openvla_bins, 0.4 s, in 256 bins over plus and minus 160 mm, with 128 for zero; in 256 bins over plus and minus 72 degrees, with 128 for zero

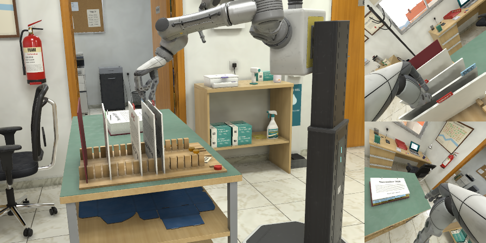R 56 -414 1994, 4 97 23, -81 -10 57, 104, tips 9 -10 133, 25 112 135, 7 113 135, -11 113 131. L -127 -91 1409, 3 97 23, 97 -9 22, 0, tips 17 -38 134, 17 -63 135, 7 -47 81, -11 -43 72. Base. Camera 1333, -3 -97 -23

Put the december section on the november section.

128 128 128 128 128 128 255 128 128 128 128 128 128 128 128 128 128 128 128 128 156 134 128 128 128 0 128 128 128 128 128 128 128 128 128 128 128 128 128 128 128
